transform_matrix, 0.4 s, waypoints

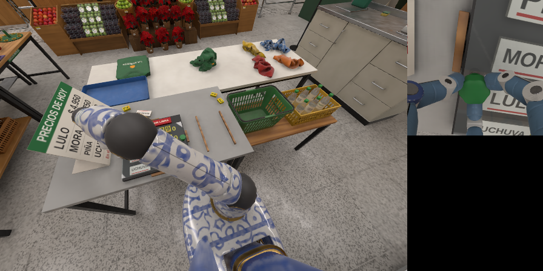R 419 422 61, -1 0 -100, -34 -94 0, 24, tips 0 -21 146, 17 9 146, -17 9 146. Base. Camera 7 130 669, 52 -17 -84, -30 -95 0
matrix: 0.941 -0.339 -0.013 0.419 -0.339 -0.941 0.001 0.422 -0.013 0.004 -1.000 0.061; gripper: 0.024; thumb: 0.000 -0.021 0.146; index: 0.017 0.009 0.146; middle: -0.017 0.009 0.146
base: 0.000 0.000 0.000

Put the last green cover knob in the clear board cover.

matrix: 0.998 -0.060 -0.012 0.418 -0.060 -0.998 -0.001 0.421 -0.012 0.002 -1.000 0.061; gripper: 0.027; thumb: 0.000 -0.022 0.146; index: 0.018 0.010 0.146; middle: -0.018 0.010 0.146
